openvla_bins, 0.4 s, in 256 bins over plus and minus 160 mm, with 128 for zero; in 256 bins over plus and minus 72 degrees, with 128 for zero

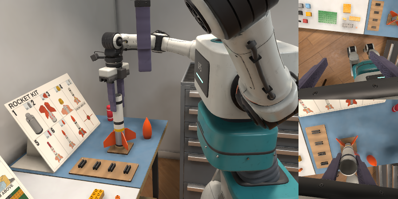R -127 27 1057, 3 93 36, 52 -32 79, 41. L -9 -91 573, 3 93 36, -1 -36 93, 128. Base. Camera 590, -3 -93 -35

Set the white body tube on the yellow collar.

128 128 128 128 128 128 124 128 128 128 128 128 128 255 128 128 128
